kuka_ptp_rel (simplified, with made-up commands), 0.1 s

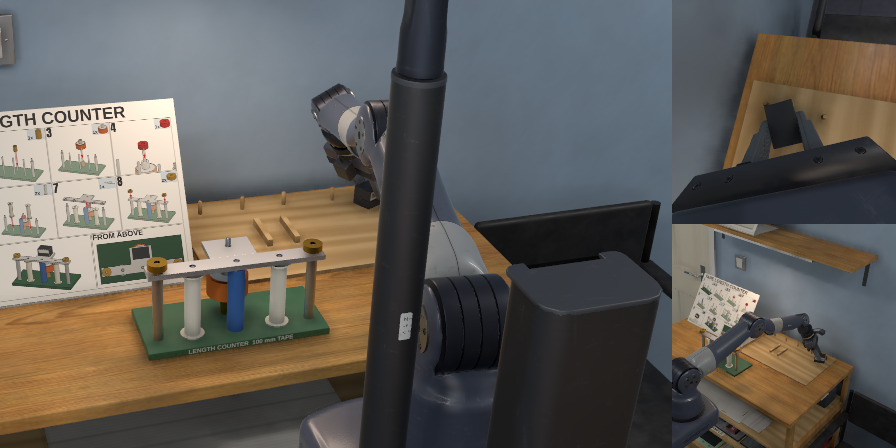R joints 7 79 22 -29 63 65, 789 -181 899, 25 -46 -85, -88 -47 0, 37. Torso joints 525. Base. Camera -951 588 1805, 82 -33 -46, -35 -94 6

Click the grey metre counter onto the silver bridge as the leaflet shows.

PTP_REL {A1 -0.18, A2 -2.09, A3 3.09, A4 -0.30, A5 -0.78, A6 0.73}
GRIP(0.9)
